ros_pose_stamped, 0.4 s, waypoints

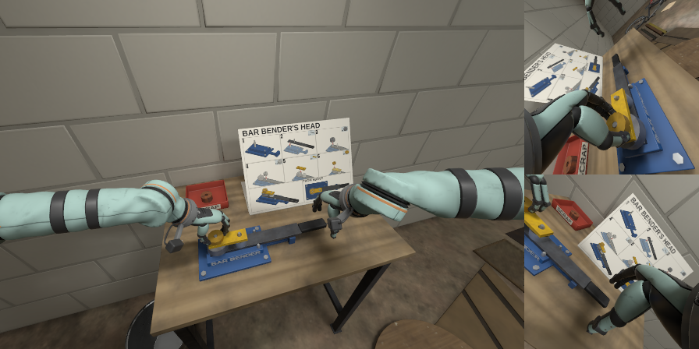R 482 -161 154, 0 0 -100, 97 25 0, 71, tips 13 -2 105, 18 81 106, 4 81 105. L 480 121 92, 0 0 -100, -59 80 0, 33, tips 17 -17 104, 17 -63 105, 3 -62 105. Base. Camera 158 -1 548, 79 -1 -61, -1 -100 0
right_pose: {position: {x: 0.4817, y: -0.1609, z: 0.1541}, orientation: {x: -0.611, y: -0.792, z: -0.003, w: 0.000}}
right_gripper: {position: 0.0707}
right_thumb: {thumb_x: 0.0129, thumb_y: -0.0024, thumb_z: 0.1046}
right_index: {index_x: 0.0183, index_y: 0.0810, index_z: 0.1058}
right_middle: {middle_x: 0.0038, middle_y: 0.0807, middle_z: 0.1054}
left_pose: {position: {x: 0.4805, y: 0.1205, z: 0.0921}, orientation: {x: -0.313, y: 0.950, z: -0.001, w: 0.001}}
left_gripper: {position: 0.0332}
left_thumb: {thumb_x: 0.0167, thumb_y: -0.0167, thumb_z: 0.1044}
left_index: {index_x: 0.0169, index_y: -0.0626, index_z: 0.1052}
left_middle: {middle_x: 0.0034, middle_y: -0.0622, middle_z: 0.1053}
base: {forward: 0.0000, left: 0.0000, turn_left: 0.000}

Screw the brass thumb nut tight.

right_pose: {position: {x: 0.4822, y: -0.1607, z: 0.1539}, orientation: {x: -0.611, y: -0.792, z: -0.002, w: 0.000}}
right_thumb: {thumb_x: 0.0126, thumb_y: -0.0019, thumb_z: 0.1046}
right_index: {index_x: 0.0182, index_y: 0.0814, index_z: 0.1057}
right_middle: {middle_x: 0.0039, middle_y: 0.0816, middle_z: 0.1053}
left_pose: {position: {x: 0.4820, y: 0.1217, z: 0.0952}, orientation: {x: -0.308, y: 0.951, z: 0.000, w: 0.001}}
left_gripper: {position: 0.0366}
left_thumb: {thumb_x: 0.0171, thumb_y: -0.0153, thumb_z: 0.1045}
left_index: {index_x: 0.0168, index_y: -0.0649, index_z: 0.1055}
left_middle: {middle_x: 0.0034, middle_y: -0.0634, middle_z: 0.1054}
base: {forward: 0.0000, left: 0.0001, turn_left: 0.000}
